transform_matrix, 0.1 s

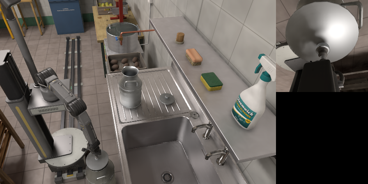R 311 -337 496, 0 0 -100, -5 -100 0, 0. Camera 429 -1205 1992, 17 71 -68, 98 -22 2
matrix: 0.999 -0.053 0.000 0.311 -0.053 -0.999 0.001 -0.337 0.000 -0.001 -1.000 0.496; gripper: 0.000

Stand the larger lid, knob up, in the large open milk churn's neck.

matrix: 0.999 -0.053 0.001 0.311 -0.053 -0.999 0.000 -0.337 0.001 0.000 -1.000 0.487
